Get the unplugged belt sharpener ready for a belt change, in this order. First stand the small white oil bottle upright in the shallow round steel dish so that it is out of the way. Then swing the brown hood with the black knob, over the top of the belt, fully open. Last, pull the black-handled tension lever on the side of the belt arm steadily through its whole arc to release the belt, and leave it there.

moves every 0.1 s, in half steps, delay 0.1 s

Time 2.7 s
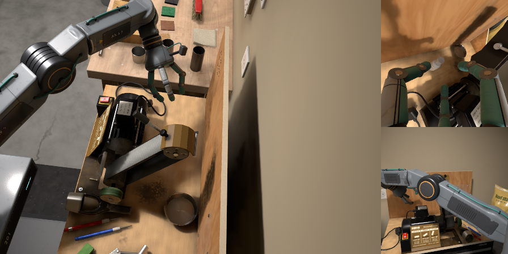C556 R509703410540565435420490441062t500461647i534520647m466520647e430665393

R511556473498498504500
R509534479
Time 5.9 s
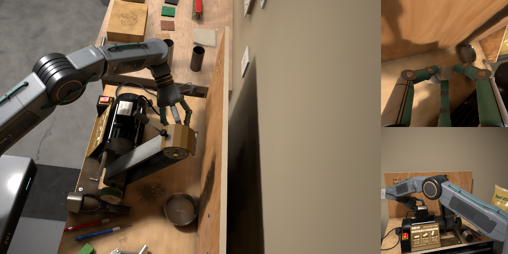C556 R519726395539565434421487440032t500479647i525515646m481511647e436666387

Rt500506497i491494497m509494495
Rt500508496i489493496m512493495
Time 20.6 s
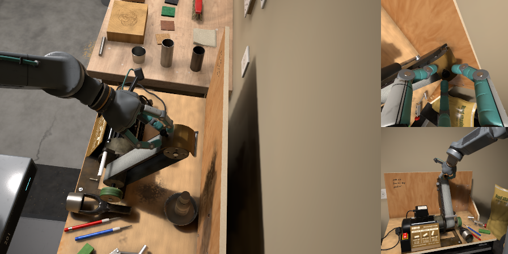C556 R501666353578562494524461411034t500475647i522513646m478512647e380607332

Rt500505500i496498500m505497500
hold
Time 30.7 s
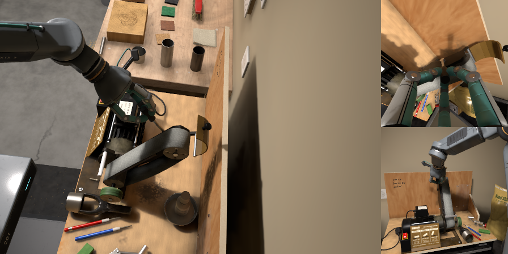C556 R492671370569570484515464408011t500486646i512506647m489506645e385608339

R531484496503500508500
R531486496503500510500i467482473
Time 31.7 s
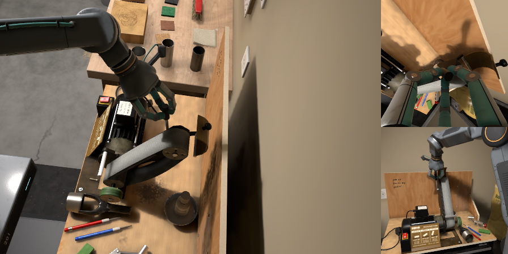C556 R503666369557581486521470407011t500487645i514507649m490507644e397611342

R531500496503500506500i463483469m526483480
R529500498503500504500t501521488i462483468
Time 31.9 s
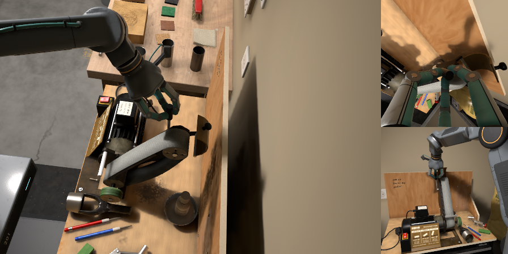C556 R505666369554583487522471407011t500488645i516507649m491507644e400613343

R527500497502500502500
R520502499502500500500t501520488i460483466m524483481
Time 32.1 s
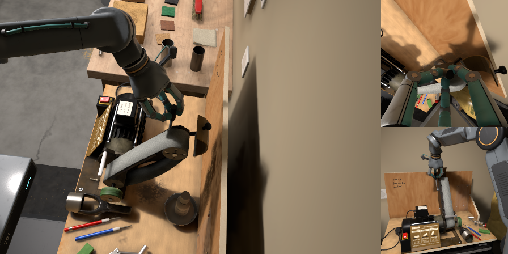C556 R507666369552585487522472407011t500488644i516507650m491507644e403614344

hold
hold
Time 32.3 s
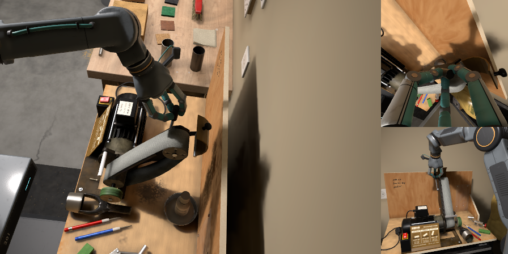C556 R508666369550586487523473406011t500488644i516507650m491507644e405615344

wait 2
Rt501510495i477490486m514491492
Rt500500501i500499500m501500500
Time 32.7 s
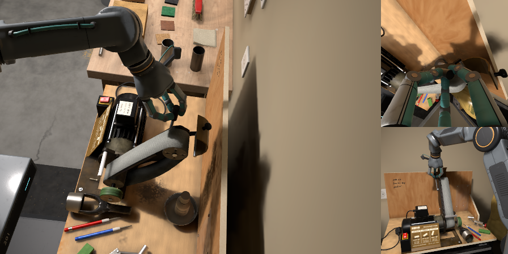C556 R508666369549586488523473406012t500488644i516507650m491508644e406615345

Rt500498500i502501500m498501500
Rt500496500i504502500m497502500
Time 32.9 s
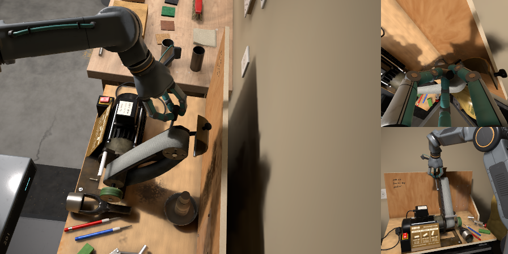C556 R508666369550586488523473406014t500486645i516508650m489508644e406615345

Rt500490499i512508498m492505500
Rt500483500i511508498m486507501
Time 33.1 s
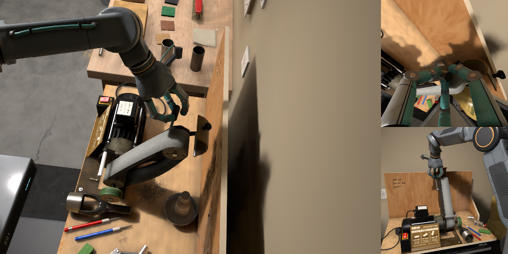C556 R510666369551585488523473406022t500483645i520509649m485510645e406615344

R500502498t500486501i507506497m485507501
Rt500494501m492503501
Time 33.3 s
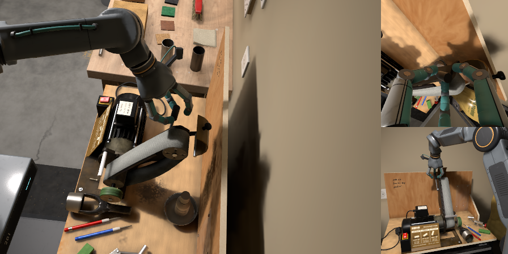C556 R510666369551585488523473406038t500474645i525514648m479514645e406615344

R498500498t500500501i499500499m499500501
hold
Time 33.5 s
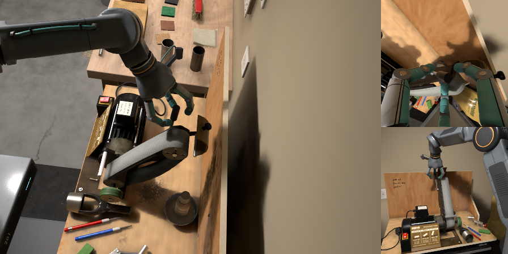C556 R510666369551585488523473406045t500470646i526515647m473516646e406615344

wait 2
R496494498
R492480499
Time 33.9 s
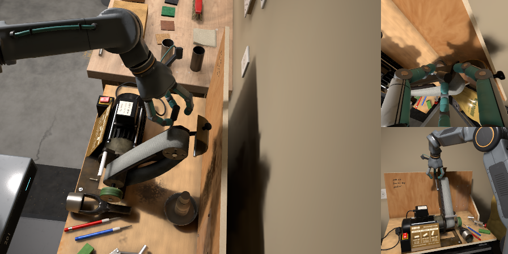C556 R510666369551585488523473406042t500471646i525515647m475515646e405615344

R482458500
R472438500500500498500
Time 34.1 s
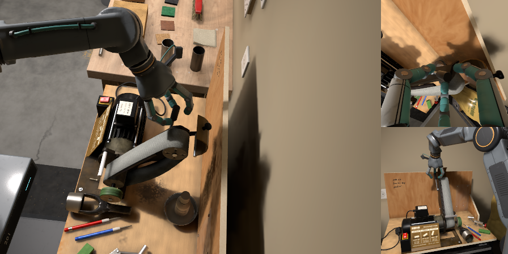C556 R509664369551585488522473406042t500471646i525514647m475515646e405614344

R449426504499498492500t500488500i511506500m489506500
R418426508496498483500t500476500i521512500m479512500
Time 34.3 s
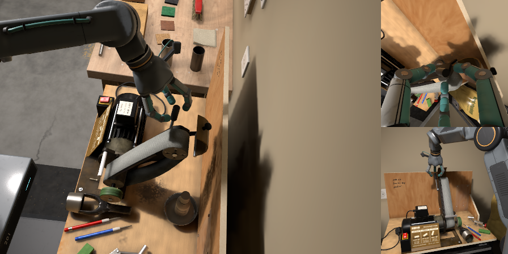C556 R508661369552585488522473406042t500471646i525514647m475515646e404614344

R392434510493496477500t500466500i530517500m470517500
R375444514494496471500t500462500i534520500m466519500
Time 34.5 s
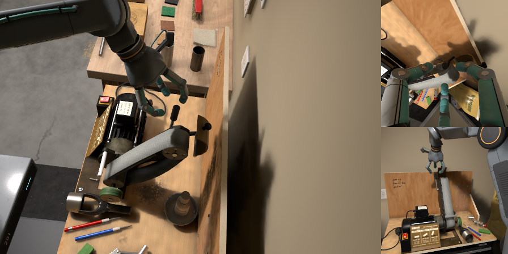C556 R501653370556582488522471407072t500455647i538521647m463522647e393610341

R377456513494494471500t500469500i529517499m471516499
R390468512495494473500
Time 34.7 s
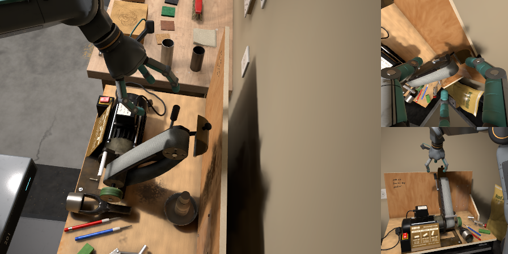C556 R493649371561578487521468408107t500437647i553530648m447531648e388608339

R410478509497494479500t500491499
R433486508498496484500
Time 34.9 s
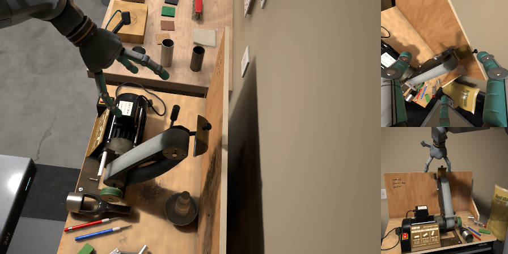C556 R484645372568573487520465408142t500420647i569540647m431539647e378606335

R457490505t500499500
R478496501499498494500
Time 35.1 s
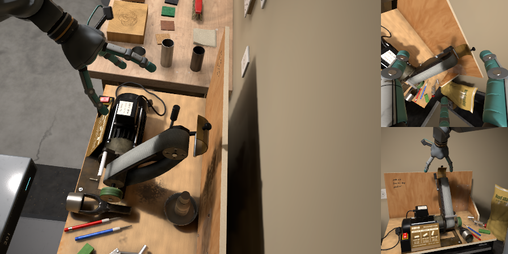C556 R478644373571569487519463409142t500418647i571541646m429541646e372606331

Rt500501500
hold
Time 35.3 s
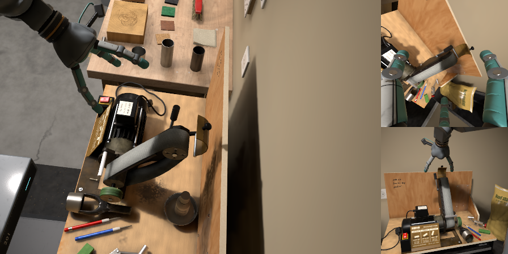C556 R475643373573567487519463409142t500417647i572541646m429541646e370606330

hold
hold
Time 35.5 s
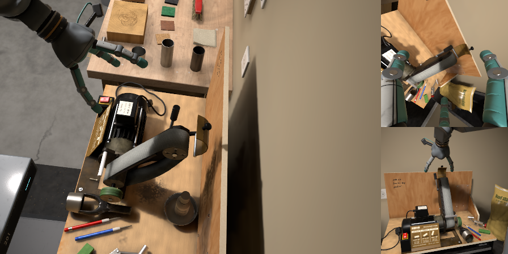C556 R475643373573567488519462409142t500418647i572541646m429541646e369606329

hold
hold
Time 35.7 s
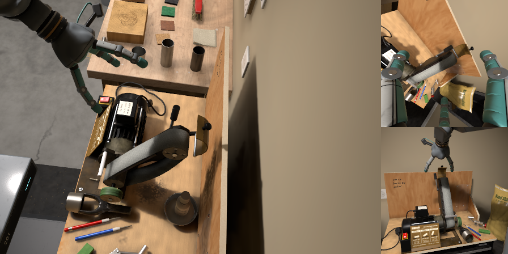C556 R475643373573567488519462409142t500418647i572541646m429541646e369606329

hold
hold
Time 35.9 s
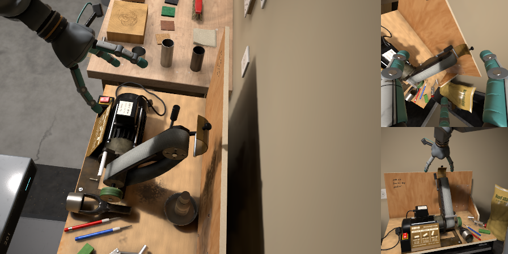C556 R475643373573567488519462409142t500418647i572541646m429541646e370606329

hold
hold
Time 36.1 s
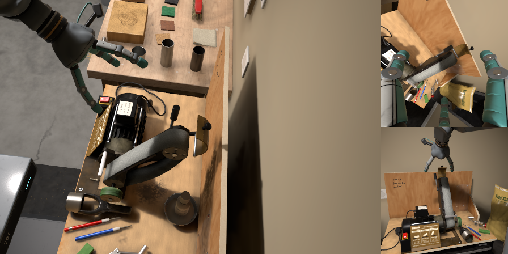C556 R475643373573567488519462409142t500418647i572541646m429541646e370606329

done
